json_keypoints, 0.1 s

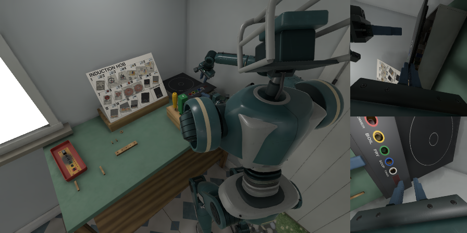R 665 -32 886, 42 1 -91, 83 41 38, 26. L 561 0 830, 89 45 1, 0 1 -100, 4. Base. Camera -329 366 1488, 73 -14 -67, -21 -98 -3
{"right": {"points": [614.6, -33.2, 995.5, 645.7, -41.5, 877.7, 683.5, -22.5, 895.3]}, "left": {"points": [453.3, -53.3, 829.0, 560.6, 0.6, 817.7, 560.6, 0.3, 841.8]}, "base": [0.0, 0.0, 0.000]}

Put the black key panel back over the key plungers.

{"right": {"points": [615.4, -36.1, 985.1, 645.3, -47.5, 867.2, 683.4, -28.5, 883.9]}, "left": {"points": [453.6, -54.7, 829.7, 560.3, 0.2, 820.5, 560.3, 0.0, 840.5]}}
